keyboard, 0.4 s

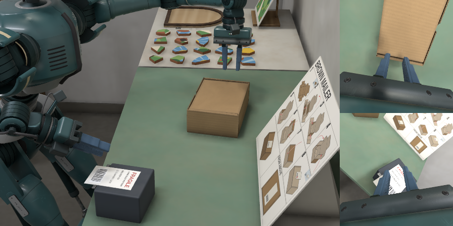R -167 675 1087, 86 49 17, 49 -65 -58, 30. L 186 680 1582, -1 99 -15, -96 3 26, 30. Base. Camera 814, 0 47 88, 100 1 0

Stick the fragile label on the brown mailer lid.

R> a49 f7 s25 k16 q13 l15 L> w1
